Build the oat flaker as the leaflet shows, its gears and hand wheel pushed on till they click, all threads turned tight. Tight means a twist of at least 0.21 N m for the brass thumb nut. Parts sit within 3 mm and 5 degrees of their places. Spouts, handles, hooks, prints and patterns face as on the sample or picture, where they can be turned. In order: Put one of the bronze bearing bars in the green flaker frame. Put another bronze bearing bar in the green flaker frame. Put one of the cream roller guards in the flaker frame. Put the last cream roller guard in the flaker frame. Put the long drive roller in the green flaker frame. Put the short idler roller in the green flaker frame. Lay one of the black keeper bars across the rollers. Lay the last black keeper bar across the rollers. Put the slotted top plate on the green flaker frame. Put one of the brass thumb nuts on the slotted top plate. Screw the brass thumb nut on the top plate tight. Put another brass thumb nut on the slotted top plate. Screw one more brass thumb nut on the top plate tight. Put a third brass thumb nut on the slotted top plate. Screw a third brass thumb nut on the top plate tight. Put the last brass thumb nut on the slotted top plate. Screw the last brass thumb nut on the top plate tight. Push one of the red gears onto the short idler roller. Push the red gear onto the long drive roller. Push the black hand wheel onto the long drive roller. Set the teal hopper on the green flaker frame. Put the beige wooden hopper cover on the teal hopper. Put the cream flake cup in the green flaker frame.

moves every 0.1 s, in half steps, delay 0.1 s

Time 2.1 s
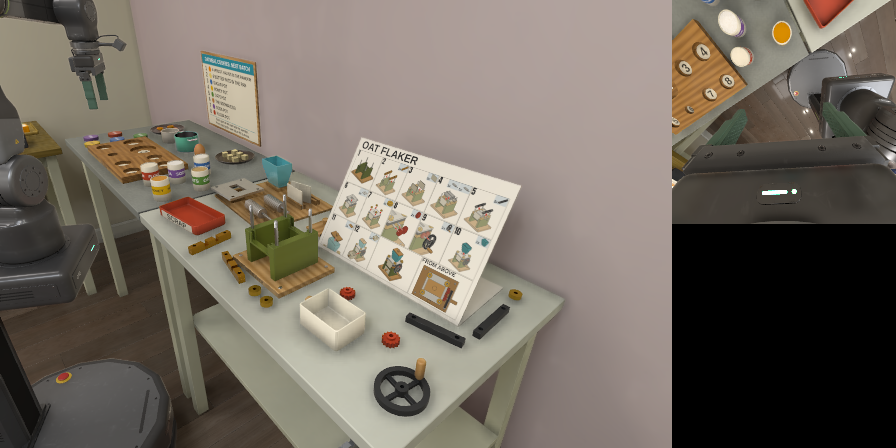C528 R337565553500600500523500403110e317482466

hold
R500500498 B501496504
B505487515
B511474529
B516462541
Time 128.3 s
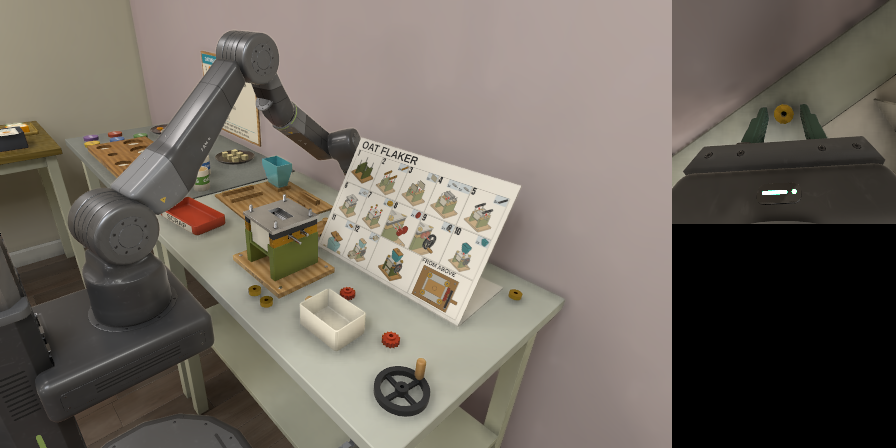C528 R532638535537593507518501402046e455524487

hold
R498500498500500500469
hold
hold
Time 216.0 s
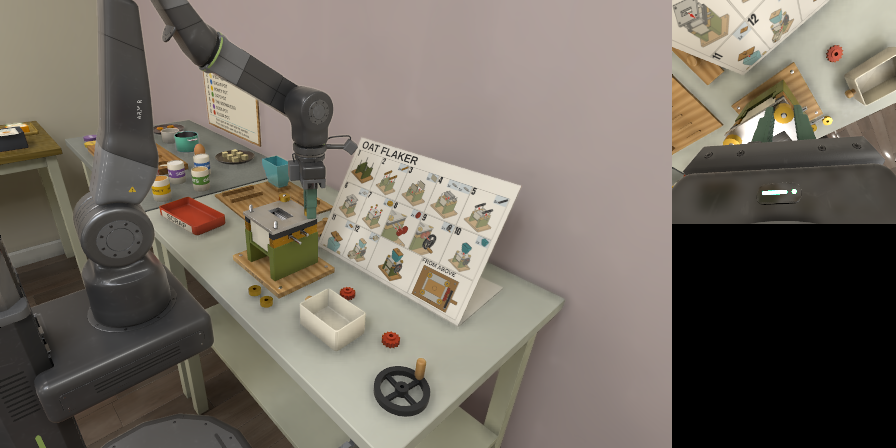C528 R489603462500600500512500401027e422485436

hold
hold
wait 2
R500498498500502500510
R500498498500502500509
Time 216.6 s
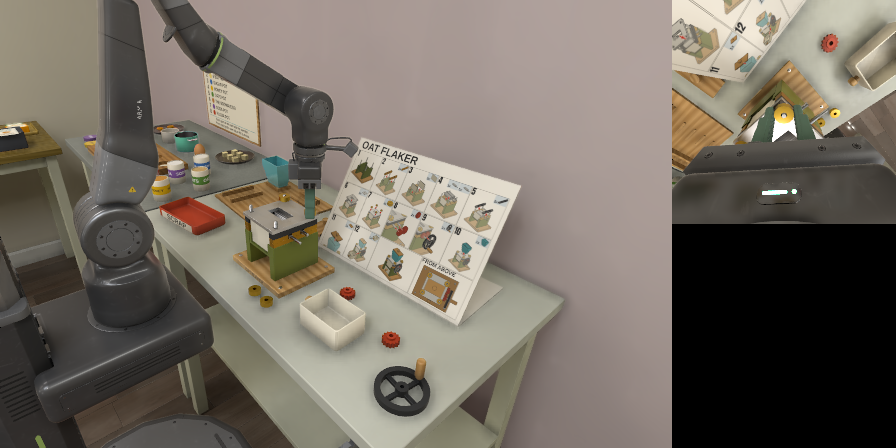C528 R489603462499600500503500400027e422485437

hold
hold
R498500500
hold
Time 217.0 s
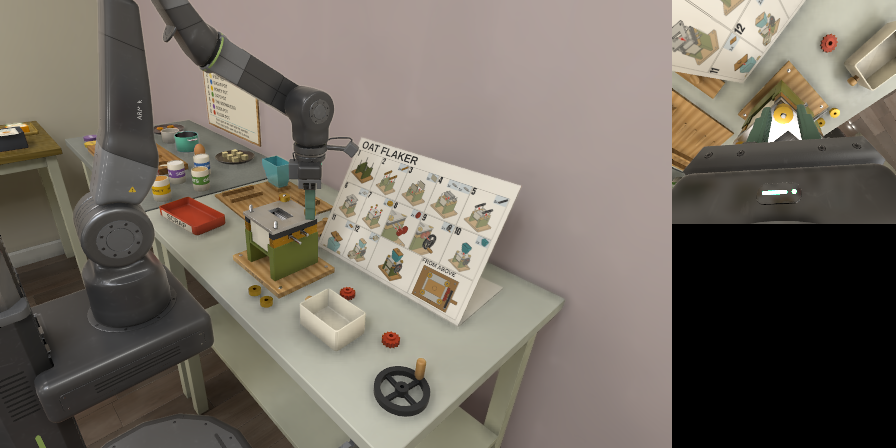C528 R489603462499600500502500400036e422485436

hold
hold
R498486500
R498474498
R501464490500496498500
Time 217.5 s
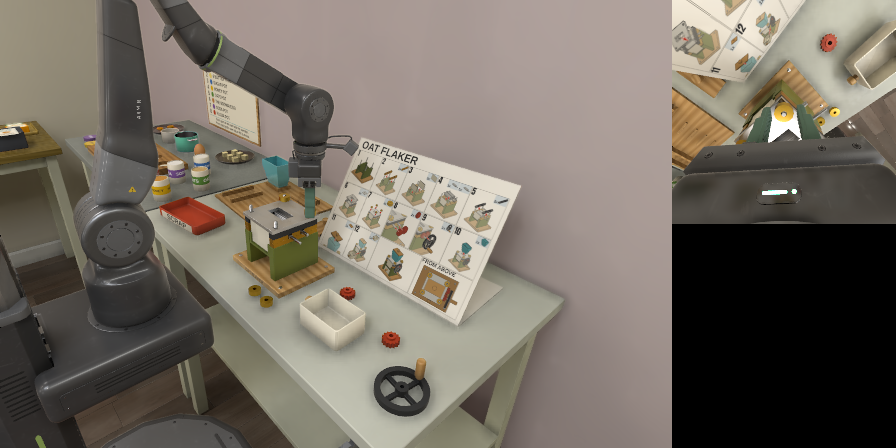C528 R489600462500600500502500400036e421485435

R501462476500490500500
R505480452500480500500
R510502430500472500500
R511524417500462500500
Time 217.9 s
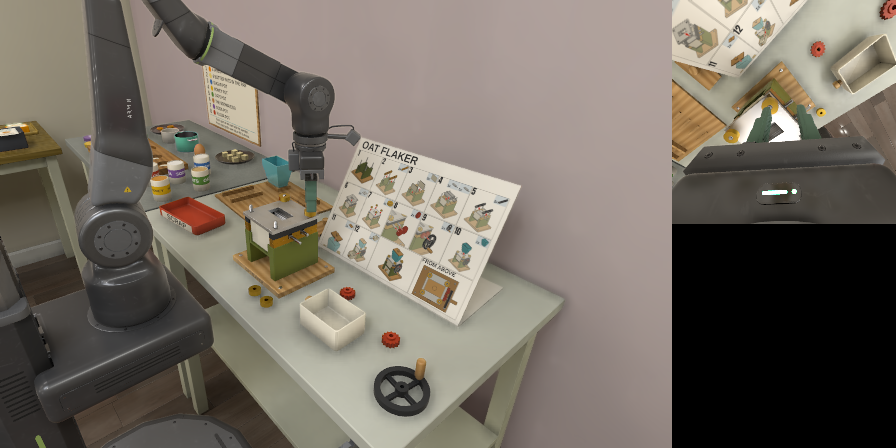C528 R490596452500600500516500401036e418484431

R512538409500454500500
R512544407500452500500
R510546408498452498500
R509542416498460498500
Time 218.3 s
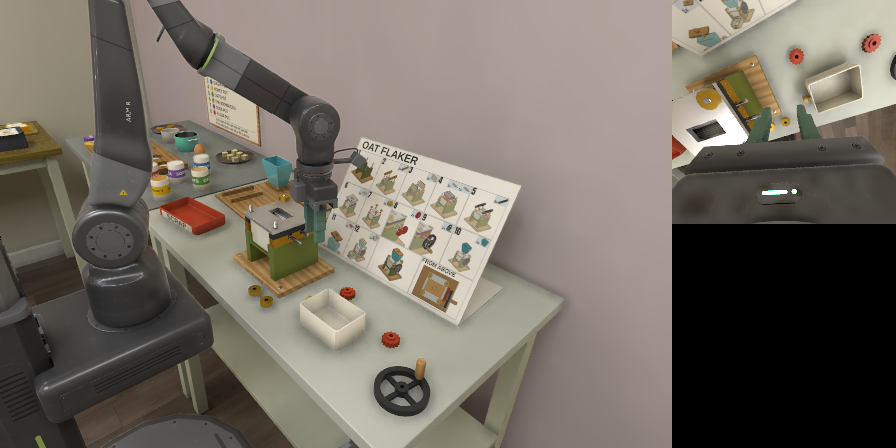C528 R493606432500600501550501413036e424485428

R509538426498470500500
R507526446498480500500
R504516468498488498500
R499506486
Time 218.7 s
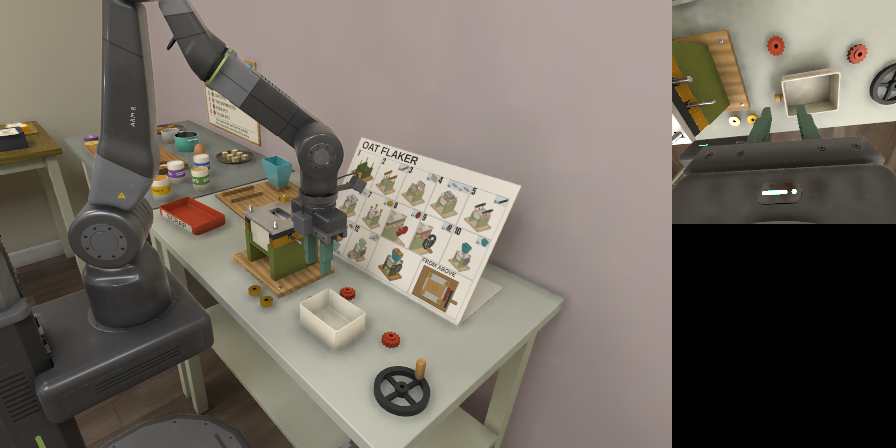C528 R494612420500600500564500423036e430486426

R498502496500500500500
hold
hold
R498498502 B499501500
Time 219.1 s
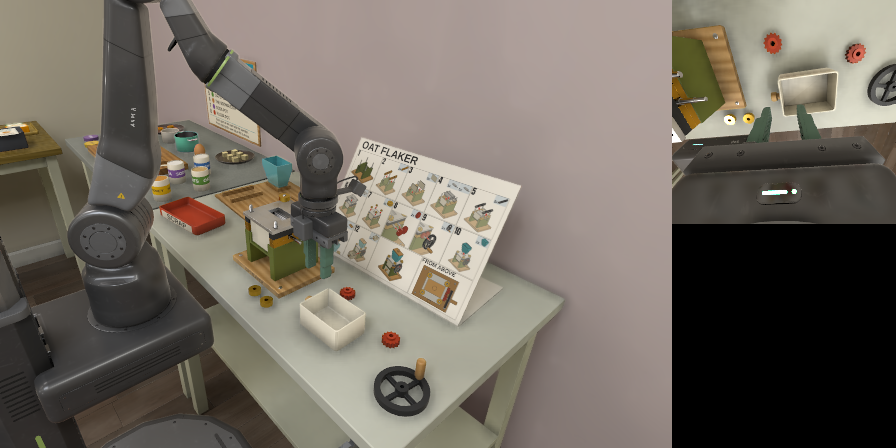C528 R494612419500600500564500423036e431486426

B495508500
B487520500
B479532500
B473540500
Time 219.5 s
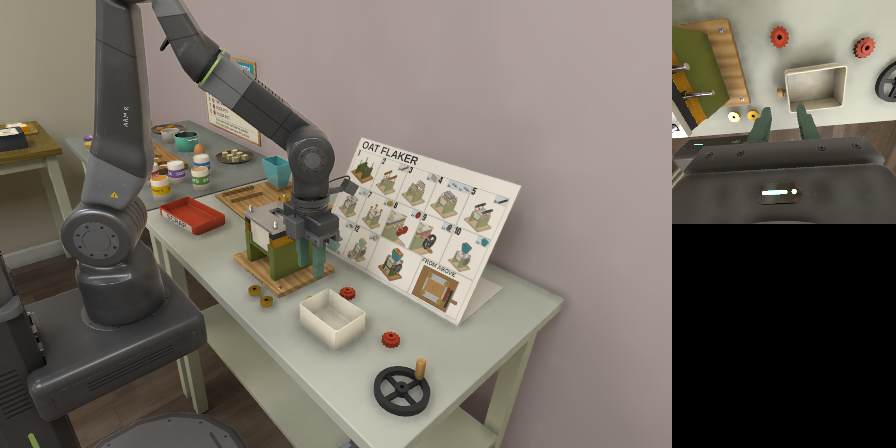C528 R486612422500600500564500423036e421486429

B473541500
B476535500
B483525500
B492512500
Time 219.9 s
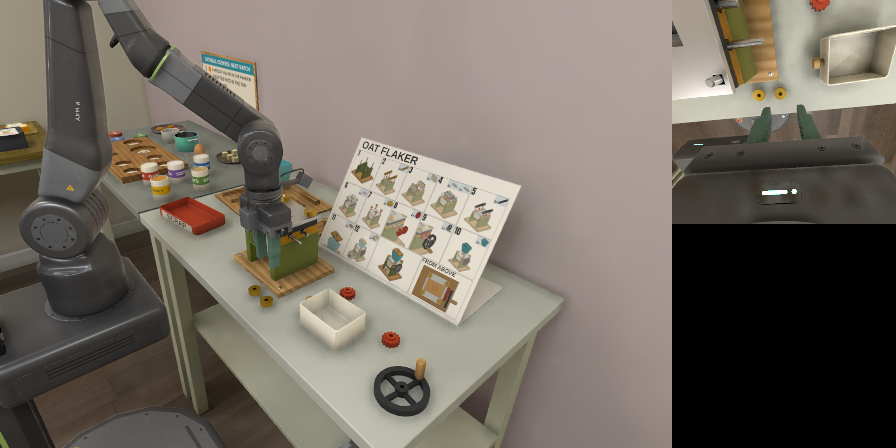C528 R466612427501600500564500423036e403486434

hold
hold
hold
hold
